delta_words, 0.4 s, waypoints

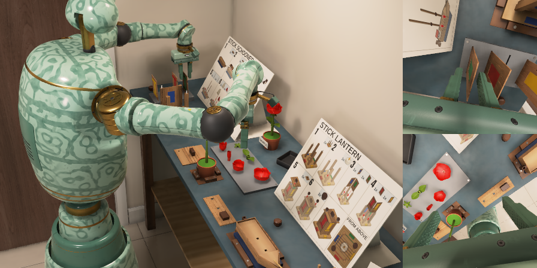R 140 909 1517, 0 100 0, -11 0 -99, 110. L -67 1040 2236, 1 100 1, -94 1 -35, 27. Base. Camera 1143, 0 51 86, 100 0 0

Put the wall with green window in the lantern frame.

R right 0 L left 1 down 4 tipaway 0 B500500500
